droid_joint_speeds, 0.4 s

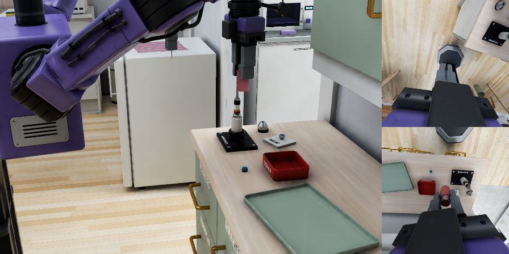R joints 135 38 63 97 -21 -108 -101, 485 -157 209, 1 0 -100, -12 99 0, 26. L joints 152 41 53 114 -15 -101 87, 403 157 216, 0 0 -100, 0 -100 0, 5. Torso joints 775. Base. Camera 90 -1077 467, 26 89 -36, 96 -29 -2

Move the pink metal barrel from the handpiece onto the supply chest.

[0.38, 0.40, -0.76, 0.46, -0.35, 0.49, 1.70, 1.00, -0.01, 0.00, 0.00, 0.00, -0.01, 0.01, 0.00, 1.00, 0.003, 0.000, 0.000, 0.000]
